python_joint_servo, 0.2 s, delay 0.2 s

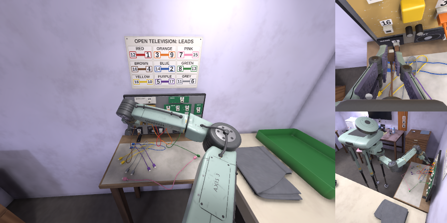R joints 39 103 -78 108 69 -77 82, 827 163 185, 66 11 -74, -7 -97 -21, 13. Torso joints 607. Base. Head -3 27. Camera 248 -5 566, 89 -5 -45, -5 -100 0
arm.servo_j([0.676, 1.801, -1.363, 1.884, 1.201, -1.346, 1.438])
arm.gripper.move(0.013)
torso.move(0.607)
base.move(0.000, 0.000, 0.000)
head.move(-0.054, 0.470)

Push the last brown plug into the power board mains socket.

arm.servo_j([0.656, 1.791, -1.375, 1.829, 1.191, -1.321, 1.393])
arm.gripper.move(0.000)
